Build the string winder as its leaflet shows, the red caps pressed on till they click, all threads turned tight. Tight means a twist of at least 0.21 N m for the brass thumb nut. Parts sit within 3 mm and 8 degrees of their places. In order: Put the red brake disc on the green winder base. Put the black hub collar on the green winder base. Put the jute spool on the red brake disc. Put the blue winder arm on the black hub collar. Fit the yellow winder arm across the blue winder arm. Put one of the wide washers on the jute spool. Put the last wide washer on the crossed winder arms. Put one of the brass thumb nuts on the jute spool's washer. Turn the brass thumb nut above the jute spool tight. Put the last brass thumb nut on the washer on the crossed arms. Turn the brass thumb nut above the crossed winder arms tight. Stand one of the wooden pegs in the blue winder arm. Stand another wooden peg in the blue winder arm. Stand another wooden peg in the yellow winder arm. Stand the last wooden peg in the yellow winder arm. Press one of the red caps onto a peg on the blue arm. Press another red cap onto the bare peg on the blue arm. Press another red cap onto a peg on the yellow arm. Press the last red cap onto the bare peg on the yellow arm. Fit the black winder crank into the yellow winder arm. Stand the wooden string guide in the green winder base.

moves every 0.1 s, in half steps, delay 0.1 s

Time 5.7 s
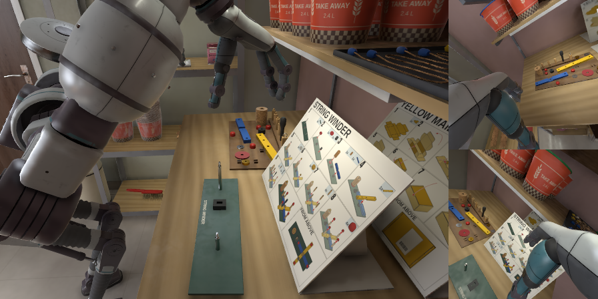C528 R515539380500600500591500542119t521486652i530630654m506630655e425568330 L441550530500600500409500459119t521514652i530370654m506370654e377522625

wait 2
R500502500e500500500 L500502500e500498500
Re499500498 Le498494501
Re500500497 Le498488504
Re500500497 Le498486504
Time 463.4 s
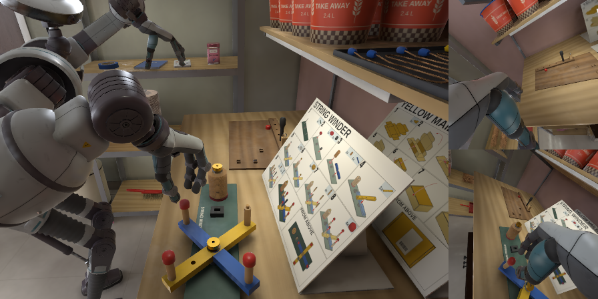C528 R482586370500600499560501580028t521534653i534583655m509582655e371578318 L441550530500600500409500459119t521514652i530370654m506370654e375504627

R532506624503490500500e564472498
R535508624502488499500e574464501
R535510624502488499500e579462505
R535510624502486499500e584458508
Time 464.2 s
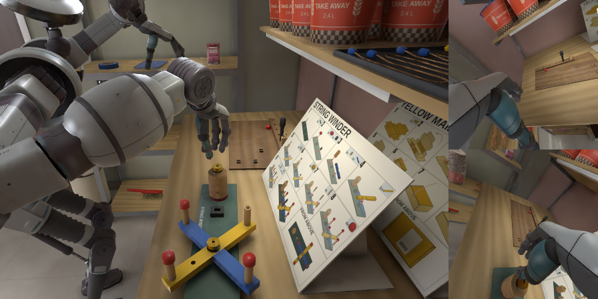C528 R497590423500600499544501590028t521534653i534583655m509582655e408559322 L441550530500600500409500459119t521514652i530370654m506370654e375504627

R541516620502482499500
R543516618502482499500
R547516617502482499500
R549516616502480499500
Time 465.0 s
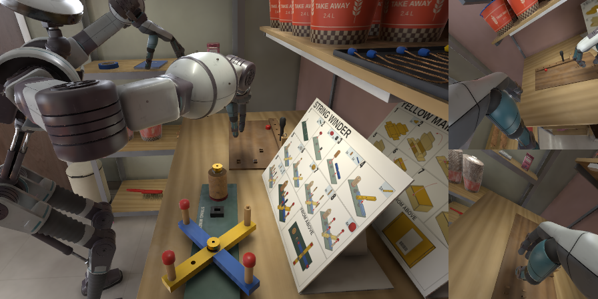C528 R515597472499600499517501598028t521534653i534583655m509582655e452537352 L441550530500600500409500459119t521514652i530370654m506370654e375503627

R558520612503478498500e585482604
R558522609500478497500e581490612
R562520607500478497500e574500612
R562522604500478497500e569512616
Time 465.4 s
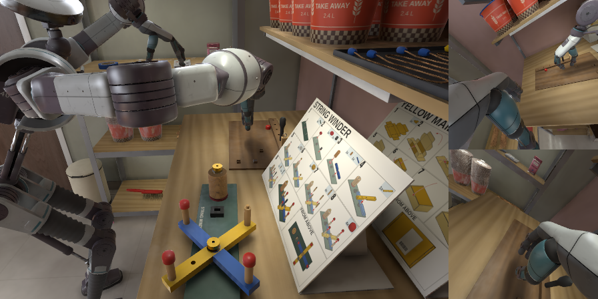C528 R527602496500600499501501600028t521534653i534583655m509582655e469535375 L441550530500600500409500459119t521514652i530370654m506370654e375504627

R565526601502478499500
R564532597500478500500
R563530585500480497500
R557526575500482497500
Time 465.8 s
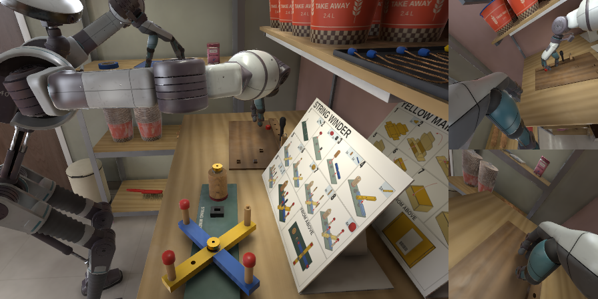C528 R540608517499600500485500599028t521534653i534583655m509582655e481540401 L441550530500600500409500459119t521514652i530370654m506370654e375503627

R547522555500484497500
R536518540500488497500
R527514525500494497500
R518508517502496499500
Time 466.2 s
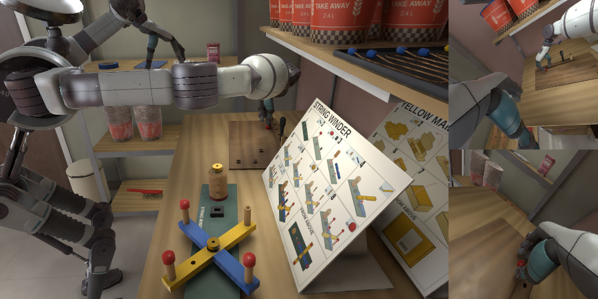C528 R548612526500600500476500597028t521534653i534583655m509582655e485544418 L441550530500600500409500459119t521514652i530370654m506370654e375503627

R508504507
hold
R500498500499500498500
R500498500
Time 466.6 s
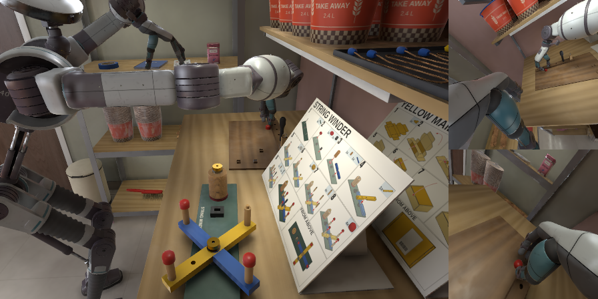C528 R549613527500600500475500597028t521534653i534583655m509582655e485545420 L441550530500600500409500459119t521514652i530370654m506370654e375503628

hold
hold
R500512503
R501522504
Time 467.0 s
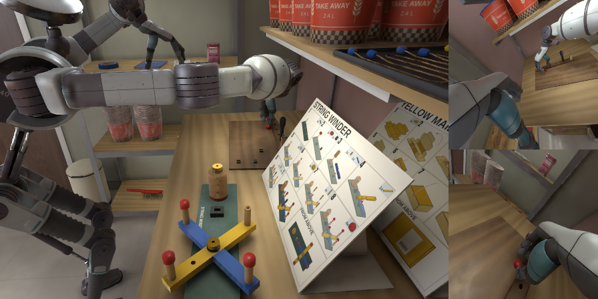C528 R549613527501600500475500597028t521534653i534583655m509582655e485545420 L441550530500600500409500459119t521514652i530370654m506370654e375503628

R500526503
R500520503
R498514501
hold
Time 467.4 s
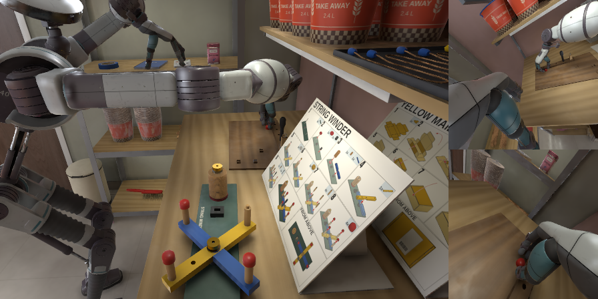C528 R549618528500600500475500597028t522534653i534583655m509582655e485547421 L441550530500600500409500459119t521514652i530370654m506370654e375503628

hold
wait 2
R500504500
R500506500
R500508500
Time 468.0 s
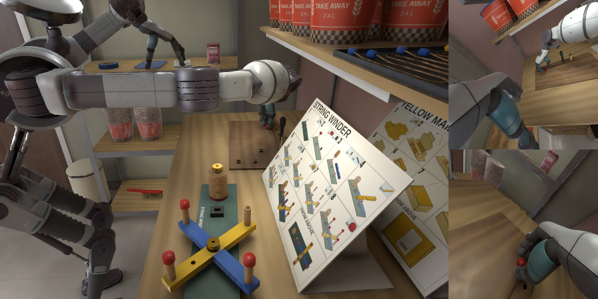C528 R548618528500600500475500597028t522534653i534583655m509582655e485547420 L441550530500600500409500459119t521514652i530370654m506370654e375503628

R503508500t499500500
R503508500
R500500500
hold
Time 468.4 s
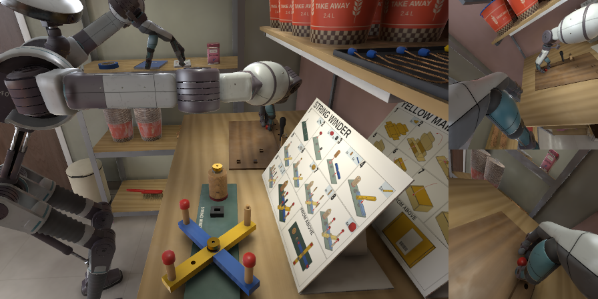C528 R549619528500600500475500597028t522534653i534582654m509582655e485548421 L441550530500600500409500459119t521514652i530370654m506370654e375503628

hold
Rt499499500
hold
Rt498499500
Rm500499500
Rt499504500i500496500m500496500
R503502500i500495500m500495500
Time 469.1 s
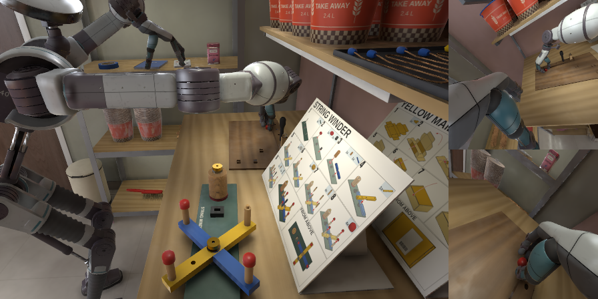C528 R548619528500600500475500597028t522534653i534582654m509582655e485548421 L441550530500600500409500459119t521514652i530370654m506370654e375503628

R503504500t500505500m500495500
Rt499504500i500495500m500494500
Rt499505500i500495500m500494500
Rt499505500i500495500m500494499
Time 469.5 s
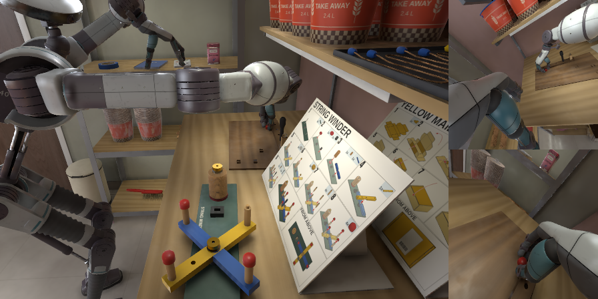C528 R549619528501600500475500597018t522538654i534576655m509577655e485548421 L440550530500600500409500459119t521514652i530370654m506370654e375503628

Rt500501500i500495500m500498499
R502504499t500503499i500499500m500497499
Rt500509498i499497499m500494498
Rt501516495i499494497m499491496
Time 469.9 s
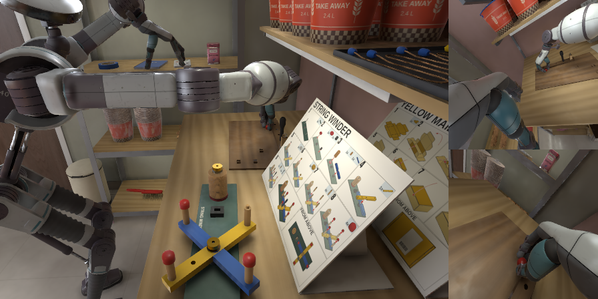C528 R549619528501600500475500597015t522539654i534573655m509576655e485548421 L441550530500600500409500459119t521514652i530370654m506370654e375503628

R502502499t502520494i498492497m499489495
hold
hold
R500492500
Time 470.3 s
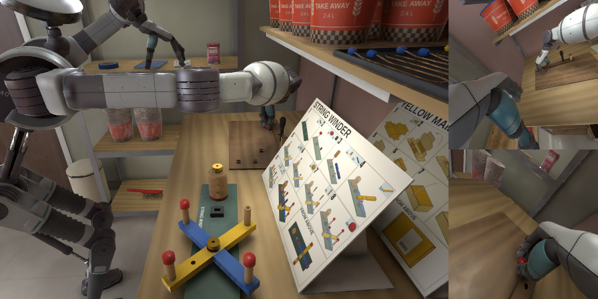C528 R549619528501600500475500597012t522541653i533572654m509575655e485548421 L441550530500600500409500459119t521514652i530370654m506370654e375503628

R499484498
R492480486500502500500t500512496i499494498m499492497
R481484469500504500500
R471484442500506500500
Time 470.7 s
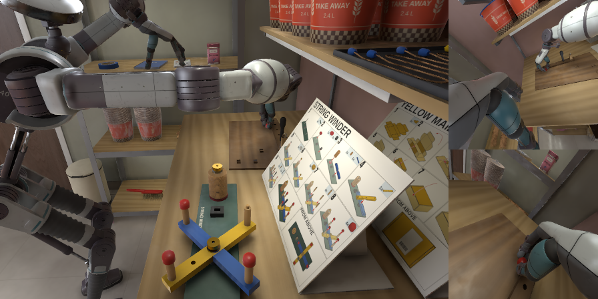C528 R548616526501600500475500597012t522541653i533573654m509575655e485545416 L441550530500600500409500459119t521514652i530370654m506370654e375503628

R464482420500508500500
R459482400501510502500t500514496
R458482389501510502500t500515496i499493498m500491497
R459486380501512502500t501517495m500490496
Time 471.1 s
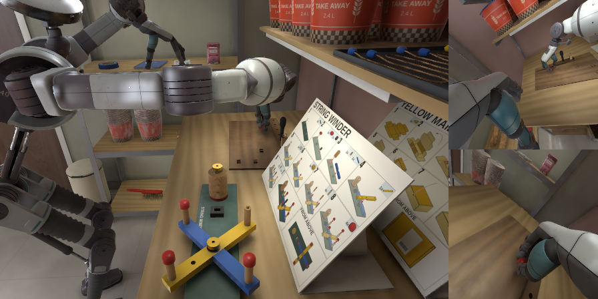C528 R540612508501600500482500598012t522541653i533573654m508574655e478541392 L441550530500600500409500459119t521514652i530370654m506370654e375504628

R462486378500512503500t501518495i499492498
R466486377500512503500
R469486378500512503500
R472488378500512503500e432508398
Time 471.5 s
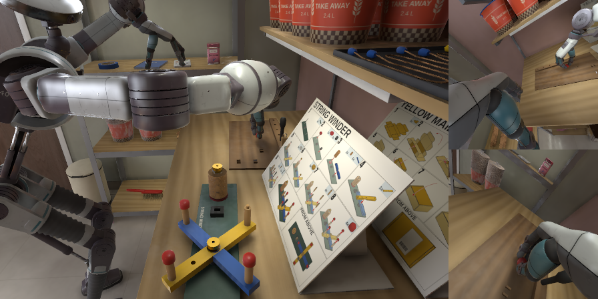C528 R533609482501600500491500600012t522541653i534572655m509574655e465540368 L441550530500600500409500459119t521514652i530370654m506370654e375504628

R473488377498512501500e428514406
R473486377498512501500
R475482378500512500500
R476482377500512500500
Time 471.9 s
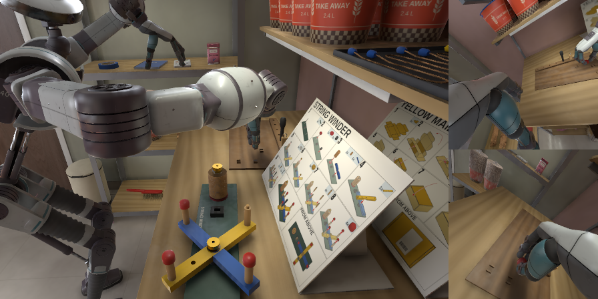C528 R527606456501600500500500600011t522541653i534572655m509574655e449543348 L441550530500600500409500459119t521514652i530370654m506370654e375504628

R476482377500512503500
R479482377500512503500
R481480376498512501500
R481478376498512501500
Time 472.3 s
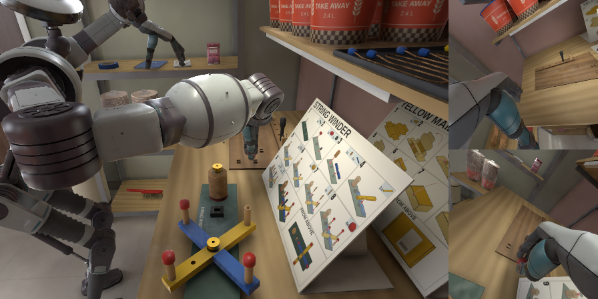C528 R522602430501600501509499600011t522541653i534572655m509574655e431547334 L441550530500600500409500459119t521514652i530370654m506370654e375504628

R482476378498512501500
R483474377498510501500
R485474375498510501500e439520466
R488478376498510501500e442516474
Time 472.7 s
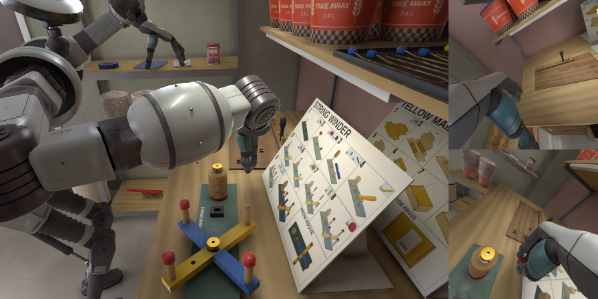C528 R518597404501600501517499599011t522541653i534572655m509574655e416553325 L441550530500600500409500459119t521514652i530370654m506370654e375504628

R489480377497508502500
R489484387498508501500
R493490402498508501500
R496498420498506501500
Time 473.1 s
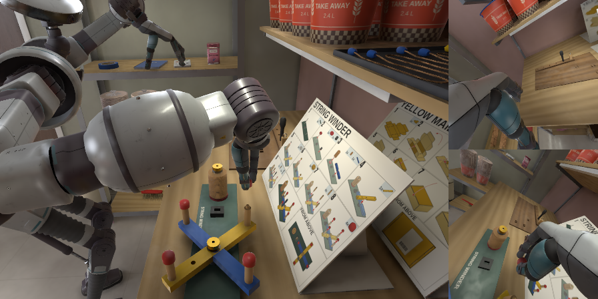C528 R516593379501600501524499597011t522541653i534572655m509574655e406557321 L441550530500600500409500459119t521514652i530370654m506370654e375504628

R498502438
R498504458498502501500t500515496i498494498m499491496
R501504474t500513496
Rt500512497i499495498m500492497
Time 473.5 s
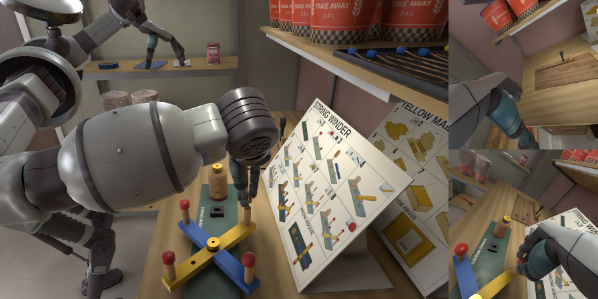C528 R515594367500600501526499597012t522541653i534572655m509574655e404558321 L441550530500600500409500459119t521514652i530370654m506370654e375504628

R500500497
R500500500
hold
hold
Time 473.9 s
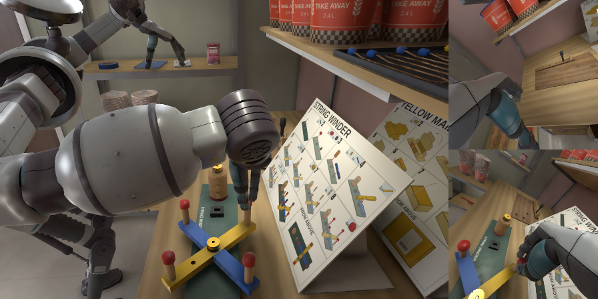C528 R515594366500600500526500597012t522540654i534572654m509574655e404558321 L441550530500600500409500459119t521514652i530370654m506370654e375503628

R500502500
R503504500
R503506500
R501508502
R500510500
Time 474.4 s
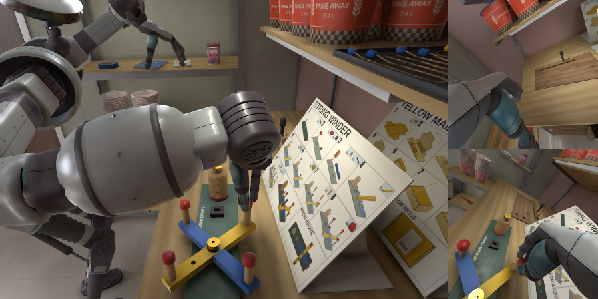C528 R515595366500600500526500597012t522540654i534572654m509574655e404558321 L441550530500600500409500459119t521514652i530370654m506370654e375503628

R500510500
R500508500
R500508500e496494498
R500508500
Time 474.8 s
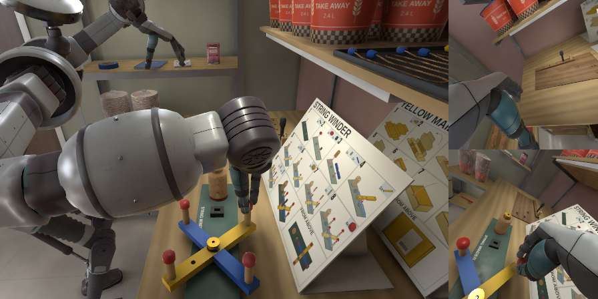C528 R515597366500600500526500597012t522540654i534572654m509574655e404558321 L441550530500600500409500459119t521514652i530370654m506370654e375504628

R500510500
R500500500t500515495m499491496
Rt501516495i498494498
hold
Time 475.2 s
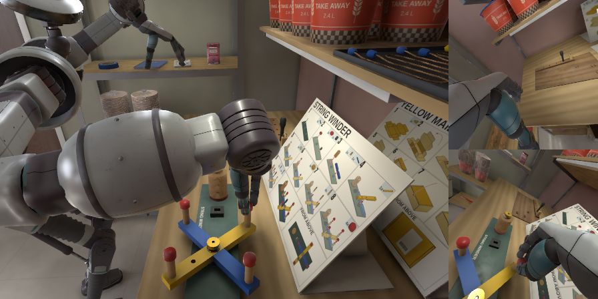C528 R515597367500600500526500597012t522541653i534572654m509574655e404558321 L441550530500600500409500459119t521514652i530370654m506370654e375504628

hold
hold
hold
Rt500516495m500490496
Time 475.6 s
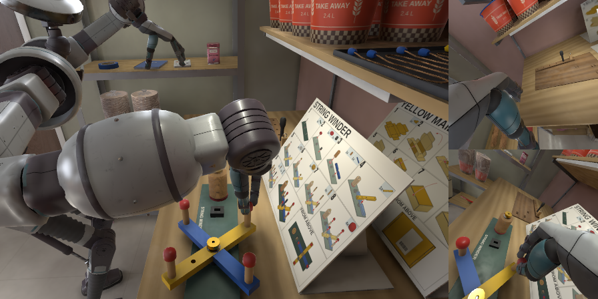C528 R515597366500600500526500597012t522541653i533572654m509574655e403558321 L441550530500600500409500459119t521514652i530370654m506370654e375504628

R502506499t501524492i498489496m499486494
R503512500t502526491
R501516502t502528490i498488495m499485493
R503520500t503531488i498486495m499483492
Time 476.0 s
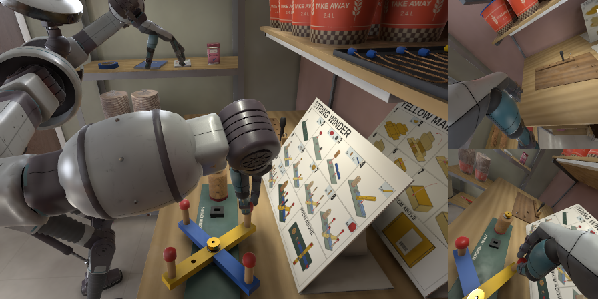C528 R516598367501600500526500597011t521541653i533571654m509574655e404558321 L440550530500600500409500459119t521514652i530370654m506370654e375504628

R502522499t503534486i497485494m499481491
R502524499t504536485i497484494m499481491
R502526499
R502528499
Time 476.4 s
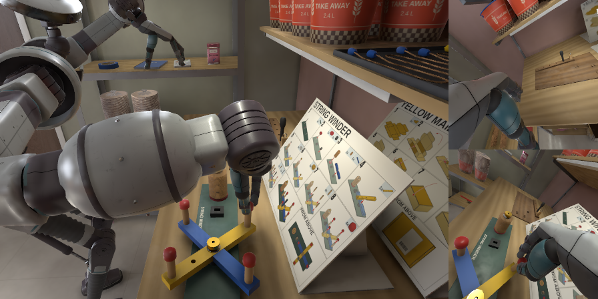C528 R516598367501600500526500597010t522542653i534571654m509574655e404558321 L440550530500600500409500459119t521514652i530370654m506370654e375504628

hold
hold
hold
R503504498
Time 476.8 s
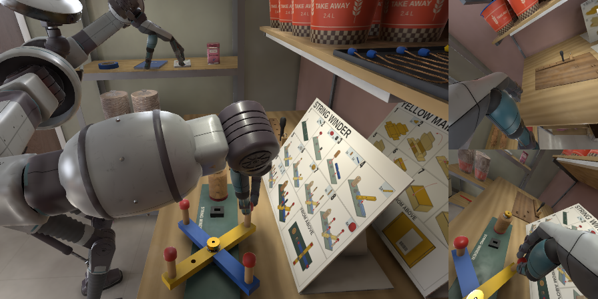C528 R516598367501600500526500597010t522542653i534571654m510574655e404558321 L440550530500600500409500459119t521514652i530370654m506370654e375504628

R500506497
hold
Rt504532486i497486494m498482491
Rt504536484i497484493m498481490
